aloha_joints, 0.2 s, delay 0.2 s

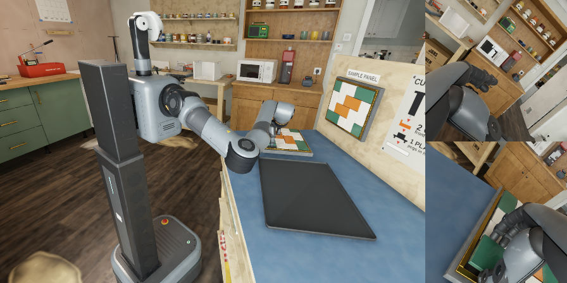R joints -15 69 17 121 83 -63 -16, 480 -395 49, 4 1 -100, 83 55 4, 46, tips 17 12 124, 26 74 125, 6 74 125, -13 42 57. L joints -18 36 32 135 -118 40 -107, 493 277 251, 67 -73 -15, -74 -67 -7, 96, tips 17 13 122, 29 -106 123, 6 -107 125, -18 -107 121. Torso joints 623. Base. Camera -432 -787 509, 68 58 -45, 66 -75 2
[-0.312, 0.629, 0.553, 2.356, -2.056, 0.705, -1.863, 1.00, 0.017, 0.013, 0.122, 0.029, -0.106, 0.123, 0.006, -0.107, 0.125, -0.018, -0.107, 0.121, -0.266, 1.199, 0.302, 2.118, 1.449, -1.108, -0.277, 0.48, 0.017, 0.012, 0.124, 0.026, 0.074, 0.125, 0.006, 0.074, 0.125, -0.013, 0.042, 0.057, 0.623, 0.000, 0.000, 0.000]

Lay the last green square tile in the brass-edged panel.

[-0.313, 0.629, 0.553, 2.356, -2.056, 0.704, -1.863, 1.00, 0.017, 0.013, 0.122, 0.029, -0.106, 0.124, 0.006, -0.107, 0.125, -0.018, -0.107, 0.121, -0.267, 1.192, 0.288, 2.113, 1.440, -1.097, -0.284, 0.33, 0.017, 0.015, 0.124, 0.026, 0.072, 0.125, 0.006, 0.072, 0.125, -0.013, 0.043, 0.057, 0.623, 0.000, 0.000, 0.000]
